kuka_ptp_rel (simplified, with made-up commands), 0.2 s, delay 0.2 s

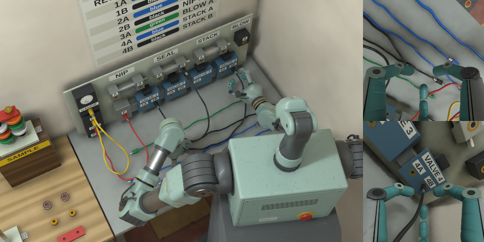R joints 29 5 -46 47 44 25 37, 679 -34 73, 93 36 -6, 35 -84 42, 42, tips 0 -29 132, 25 15 132, -25 14 133. L joints 3 35 -19 126 83 -133 81, 340 267 74, 12 -3 -99, -99 6 -12, 41, tips 0 29 132, 25 -14 133, -25 -14 133. Torso joints 509. Base. Camera -505 324 1761, 51 -5 -86, -11 -99 -1

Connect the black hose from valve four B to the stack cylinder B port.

R: PTP_REL {A1 -7.31, A2 0.06, A3 10.19, A4 13.40, A5 2.34, A6 -16.02, A7 -0.57}
L: PTP_REL {A1 0.03, A2 -0.02, A3 0.00, A4 -0.07, A5 0.00, A6 0.02, A7 -0.05}
L: GRIP(41.0)
